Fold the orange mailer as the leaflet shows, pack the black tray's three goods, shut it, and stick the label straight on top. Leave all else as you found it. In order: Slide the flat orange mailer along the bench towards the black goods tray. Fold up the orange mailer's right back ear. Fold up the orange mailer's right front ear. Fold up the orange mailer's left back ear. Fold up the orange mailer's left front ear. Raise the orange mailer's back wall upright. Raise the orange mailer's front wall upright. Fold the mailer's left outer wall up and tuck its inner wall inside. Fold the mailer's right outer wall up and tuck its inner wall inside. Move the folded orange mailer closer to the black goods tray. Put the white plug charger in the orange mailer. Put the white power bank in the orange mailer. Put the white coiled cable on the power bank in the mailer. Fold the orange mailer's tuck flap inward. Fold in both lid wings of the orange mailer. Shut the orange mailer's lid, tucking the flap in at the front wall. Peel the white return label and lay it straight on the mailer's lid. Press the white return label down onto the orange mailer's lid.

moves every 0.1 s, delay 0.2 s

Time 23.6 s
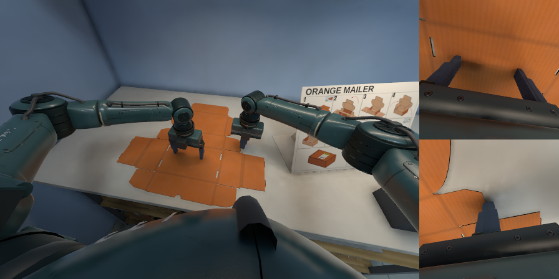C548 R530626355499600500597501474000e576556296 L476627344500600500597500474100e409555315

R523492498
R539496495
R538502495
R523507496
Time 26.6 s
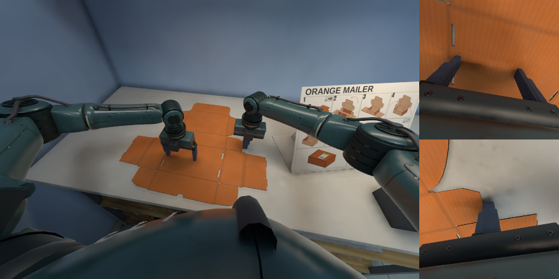C548 R533627355501600500598499479000e576557296 L469627342500600500598500479100e403555312

R496497503
R495494503
R494489503
R493487503
R490485503
R488485504
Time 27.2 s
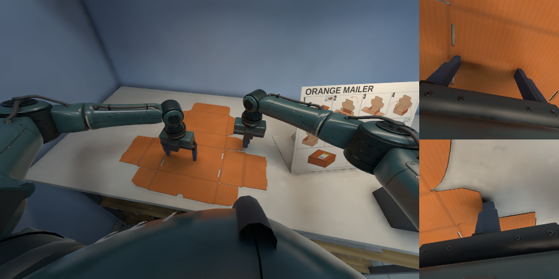C548 R533625355501600500598499479000e576555296 L469627342500600500598500479100e403555312

R484485505
R480485506
R475486507
R471489507
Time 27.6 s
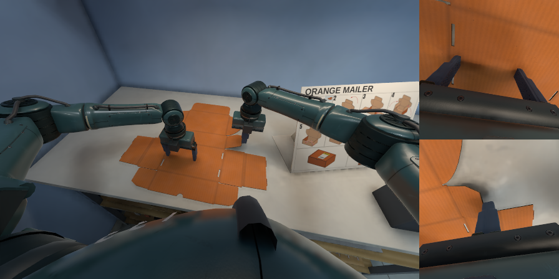C548 R530618356502600500598498478000e575552297 L469627342500600500598500479100e403555312

R467495508
R469500509e470496505
R470504509
R472509509
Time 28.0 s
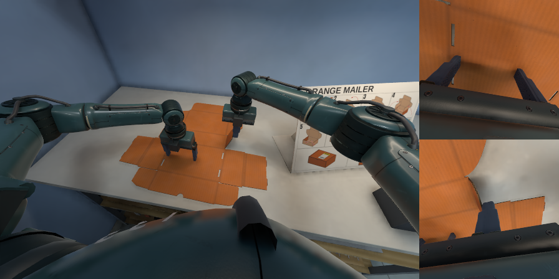C548 R520612358500600500598500479000e567550299 L469627342500600500598500479100e403555312

R476517508
R481522507
R487525505
R493524503
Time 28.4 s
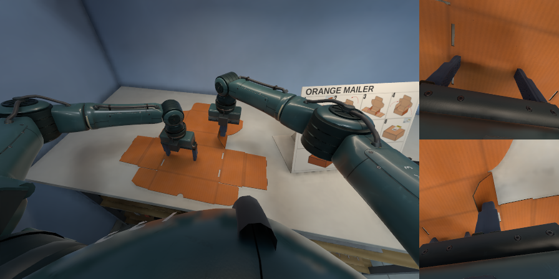C548 R508615360500600500598500479000e552551300 L469627342500600500598500479100e403555312

R498519502
R500513502
hold
hold
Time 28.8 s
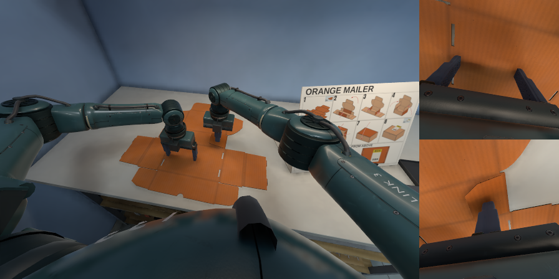C548 R504624361500600500598500479000e543555298 L469627342500600500598500479100e403555312

hold
R503499493
R505494483
R506492476
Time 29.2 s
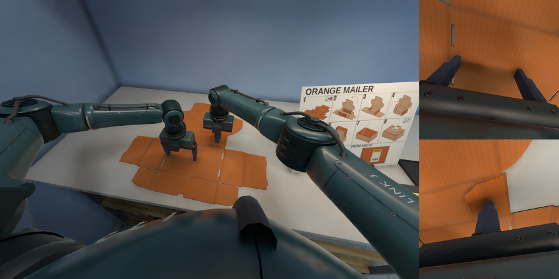C548 R504624361500600500598500479000e542556298 L469627342500600500598500479100e403555312

R505490476e536492502
R508492472
R515494462
R522497452
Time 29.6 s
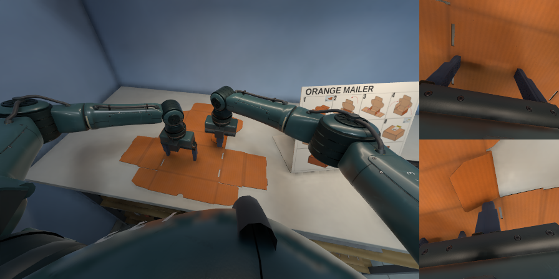C548 R506620351500600501598500479000e559554299 L469627342500600500598500479100e403555311

R526499448
R527501446
R526503445499500499500e542499482
R522506444e536500482
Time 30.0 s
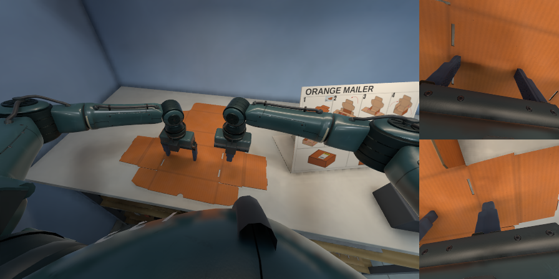C548 R516619331499600501598501479000e580553295 L469627342500600500598500479100e403555312

R514512443e527506483
R507517450e516511487
R503521471
R501520492
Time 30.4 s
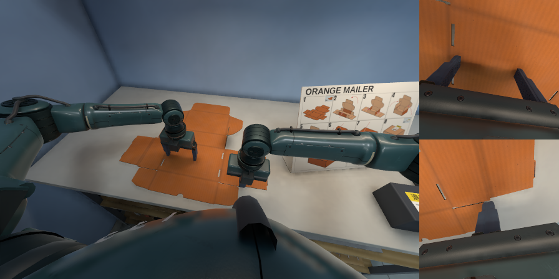C548 R523622306500600501598500479000e595554288 L469627342500600500598500479100e403555311

R500513501
hold
hold
R499503502
R498501503
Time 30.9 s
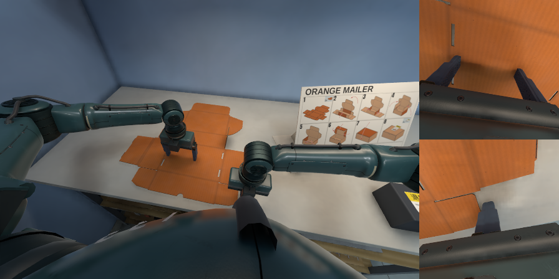C548 R524627302500600501598500479000e597558286 L469627342500600500598500479100e403555312

R493501504
R488501505
R490501504
hold
hold
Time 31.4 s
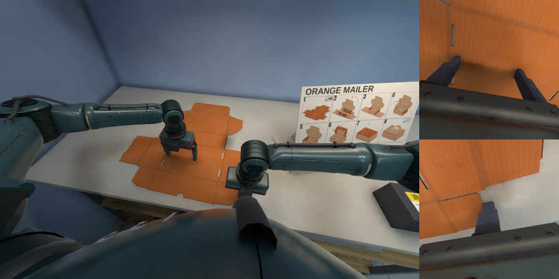C548 R522627302501600500598499479000e595558287 L469627342500600500598500479100e403555312

R496501503
R497500504500499502500
R496497504
R496493504
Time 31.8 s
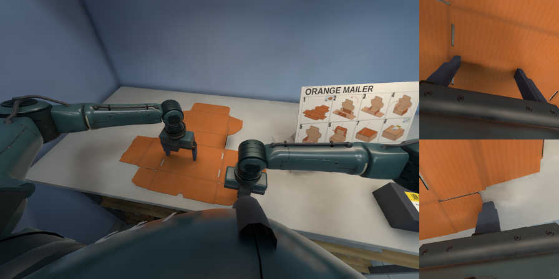C548 R522627302502600500598499479000e594558287 L469627342500600500598500479100e403555312

R495489505
R493487505
R491486506
R489485506
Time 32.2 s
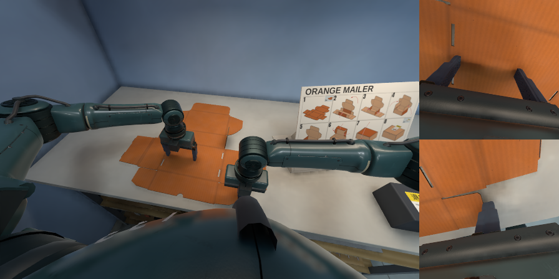C548 R521624302501600500598499479000e594557287 L469627342500600500598500479100e403555312

R484483507
R480483508
R476486509
R472490510e478494512
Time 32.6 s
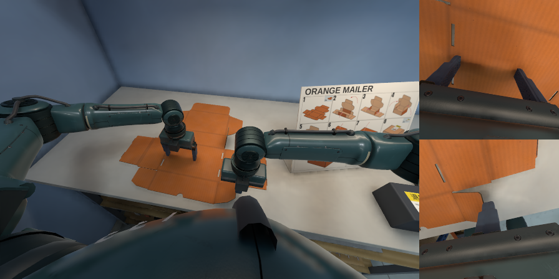C548 R518617303502600500598498479000e592554290 L469627342500600500598500479100e403555312

R468495511
R511503499499500499500 L499502502500500500500
hold
hold
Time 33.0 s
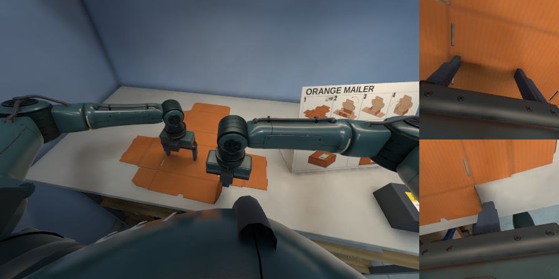C548 R509612305501600500598499479000e583552294 L469627342500600500598500479100e403555311

hold
hold
hold
hold
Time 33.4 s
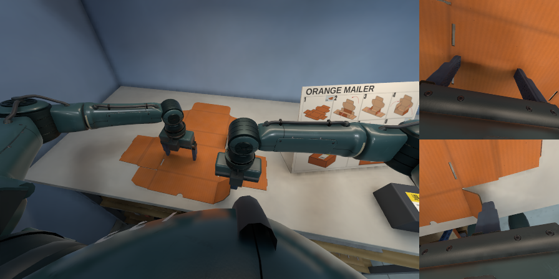C548 R515613304502600499598498479000e589552291 L469626342500600500598500479100e403554311

L500508499
R500502500 L499513498
R500505500501500501500 L499514498
R498508501501500502500
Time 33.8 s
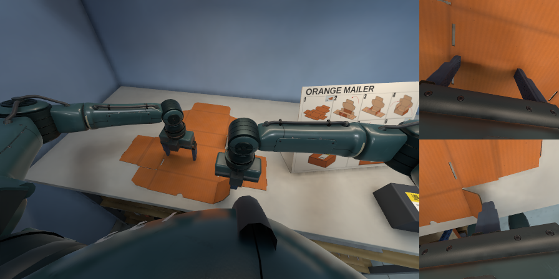C548 R515613304502600499598498479000e588552291 L469627342500600500598500479100e403554311

R490502504
R481494506
R473491508
R471495508
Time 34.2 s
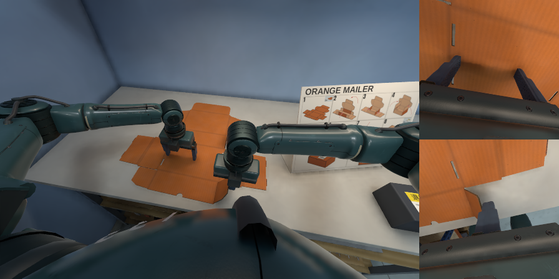C548 R512614304500600500598500479000e588553292 L468627342500600501598500479100e402555311

R471502508
R472509508
R475517507
R480522506
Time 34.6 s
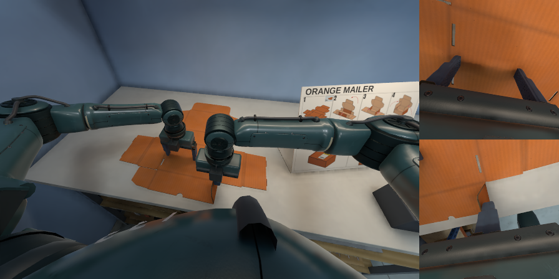C548 R501612307500600500598500479000e577553296 L469627342500600501598500479100e403555311

R487524504
R493524503
R497518501
R499511501
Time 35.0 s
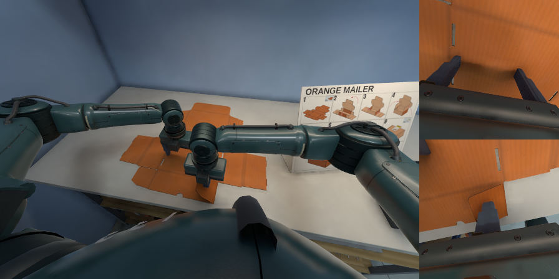C548 R493620308500600500598500479000e568558297 L469627342500600501598500479100e403555311

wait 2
R501503501
hold
R501502503
R504496511
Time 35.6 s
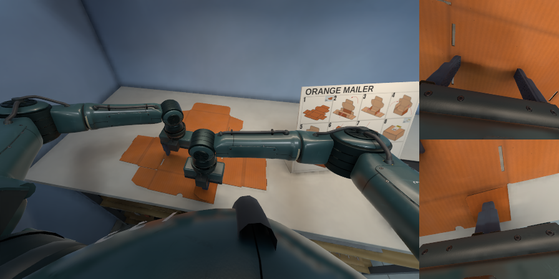C548 R492624309500600501598500479000e567560296 L469627342500600501598500479100e403555311

R507490522500498499500
R510486532500492500500
R511486534500485500540 L499512498
R508491525500483500540 L499505498
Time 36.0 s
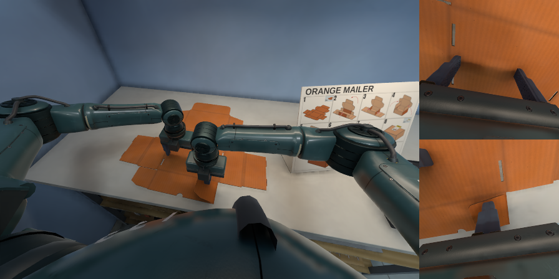C548 R494622314500600500598500482000e568559297 L469627342500600501598500479100e403555311

R503497513500482500540e500491502 L499496499
R501499508500479500540 L496487500
R501499507500475500540 L491480506500500499460
R501500508499473500540 L479484520500500499460
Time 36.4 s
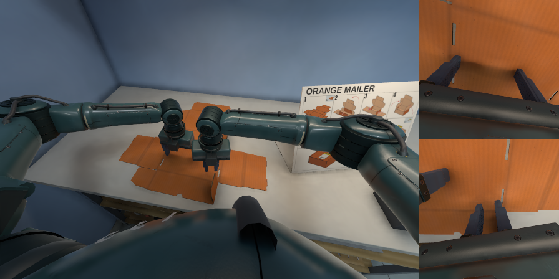C548 R497618322500600500600500503022e568554297 L468626341500600500598500479100e402554310

R500501509499472501540 L467491534500500500460
R500501509500472501540 L461496541500500500460
R500501509502473502540 L460498542500500500460
R498502511504474504540e503498500 L461499542500500500460e500495501
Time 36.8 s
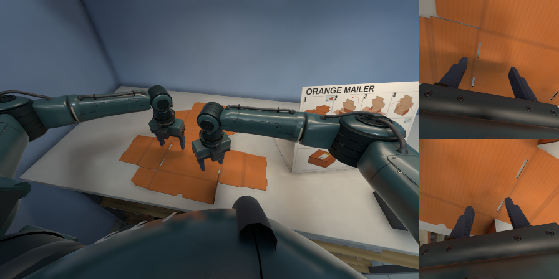C548 R497618326500600500592500540058e567553298 L460620349500600500598500479076e398551309

R496504514505474507534e506499499 L462502542500500501460e505496504
R495504514505474508500 L465511540501500501460
R494505513506475509500 L471519536501500500460
R493505513506475509500 L484523521
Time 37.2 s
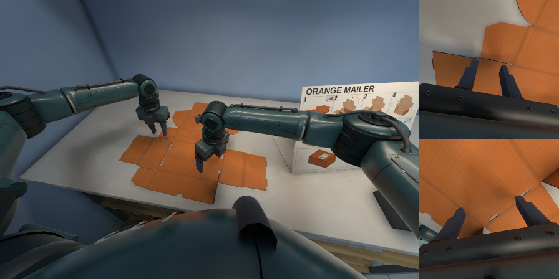C548 R496619331492600504566502575098e569553297 L441620369500600500598500479036e398550309

R493505513506475508500 L498520507
R494504509505481506500 L508512499
R496503506503487505500 L514505498
L523505500500502500500
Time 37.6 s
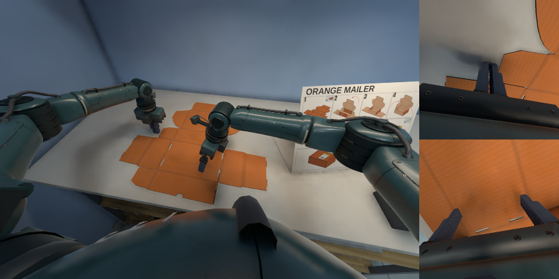C548 R494621336480598507538501592110e571556296 L436627376501600500598499479004e403553311

R500501502500498501500 L529505503500504499500
L532505505500505499500
L531505505500505499500
L522505504
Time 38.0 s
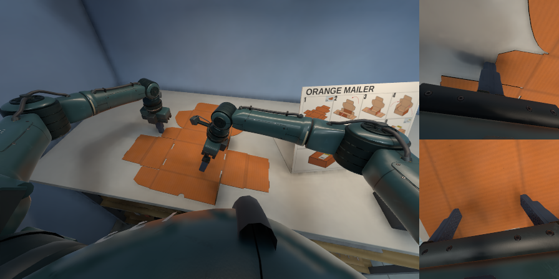C548 R493621338475596507527500596110e572557296 L442627377499600500597501476000e407554313

hold
hold
hold
hold
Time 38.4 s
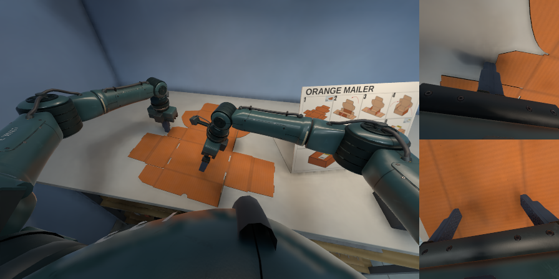C548 R493621338475596507527500596110e572557296 L448627379499600500596501473000e412555316

hold
R501501501
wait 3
R497507500500501500500 L500503500500501499500
R494513499500502500500 L495501500500502499500
R495515498 L493501501
R498512499 L494501501
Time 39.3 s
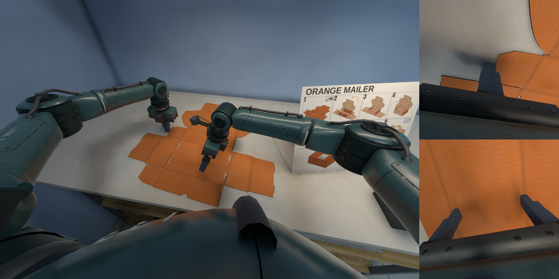C548 R492622337475596507528500596110e571558296 L448627378499600500596501472000e412555316

R500509499
hold
hold
L500501500
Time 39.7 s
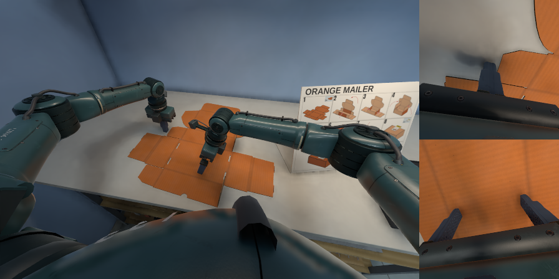C548 R491625337475596508529499596109e570560296 L446627379500600500596500471000e410555315

R499509499
R499512500 L499501501
R499515500 L500501501
R498516501 L505502499e501497501
R497516501 L510503498
L509503499
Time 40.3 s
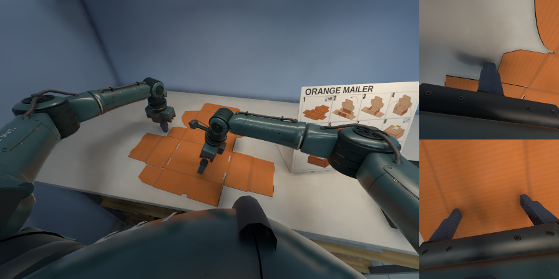C548 R491625338475596508529500596109e570560296 L446627379500600500596500472000e410555316

hold
hold
hold
L504502501
L504499501
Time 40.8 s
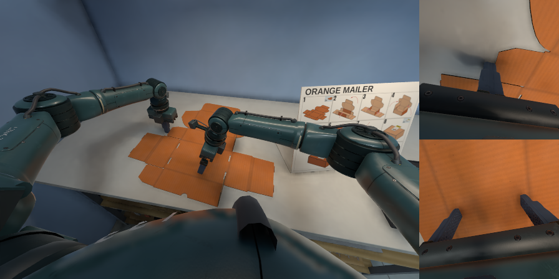C548 R491625338476597508529500596109e569560297 L447627378499600501596501472000e411554316

L504495501
L506490500
L507488500
L509487499
L512486498
